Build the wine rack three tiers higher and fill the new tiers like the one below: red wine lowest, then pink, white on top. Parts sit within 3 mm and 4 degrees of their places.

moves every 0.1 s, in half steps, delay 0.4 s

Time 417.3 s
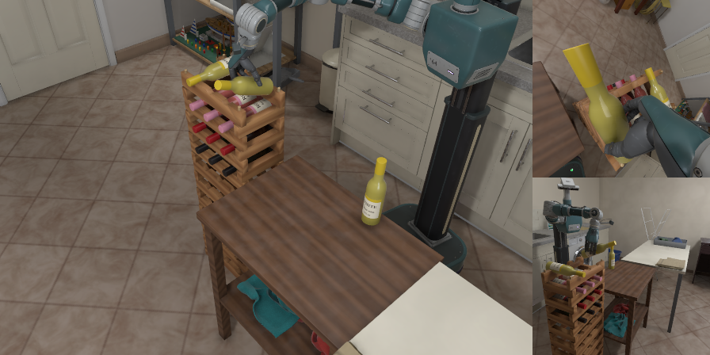C541 R483704594543590499418539541051t520514627i525582627m503579627r485568619l471593608e540647647

R507504549520514483500
R509508537514510489500e496514482
R507514521508504494500e497510486
R506512508503502497500
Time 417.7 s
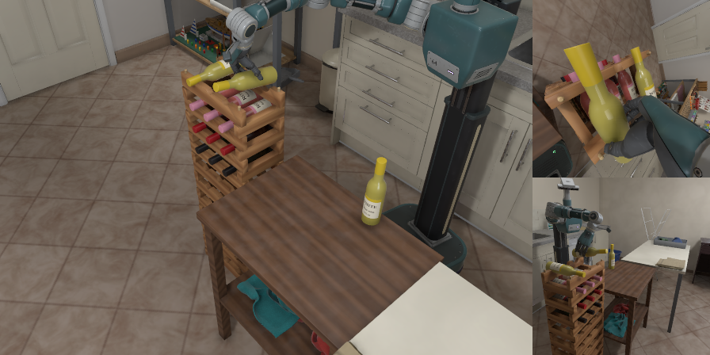C541 R485706608556582511430540559051t521514627i525582627m503579627r485568619l471593608e539649644

R504504501501500499500
hold
hold
R503494500
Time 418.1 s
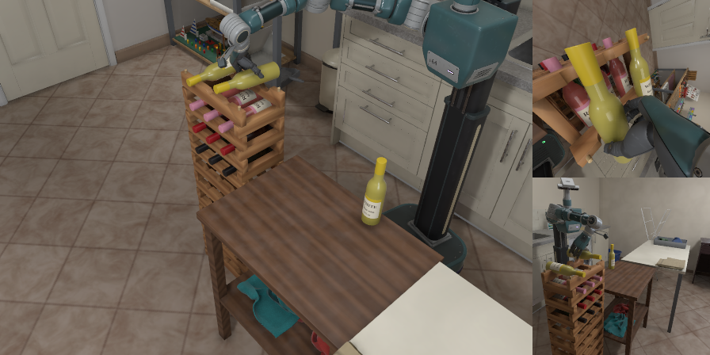C541 R486709615563576515437540567051t522514627i525582627m503579627r485568619l471593608e539652641

hold
hold
hold
hold
